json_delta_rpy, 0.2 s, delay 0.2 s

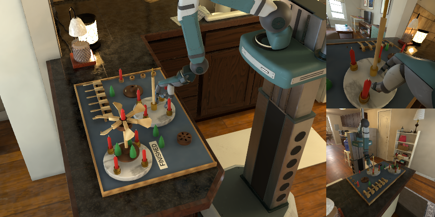R 457 -158 977, 41 25 -88, 52 -86 0, 18, tips 16 22 125, 16 66 124, 6 44 74. Base. Camera 955 994 2008, -31 -70 -65, -91 41 -1

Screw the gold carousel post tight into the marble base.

{"arm": {"position": {"x": 16.5, "y": 7.4, "z": -0.2}, "rotation": {"roll": 0.1, "pitch": -0.1, "yaw": 1.8}, "grip": 0.20, "index": {"index_x": -0.6, "index_y": 2.5, "index_z": 0.6}}}
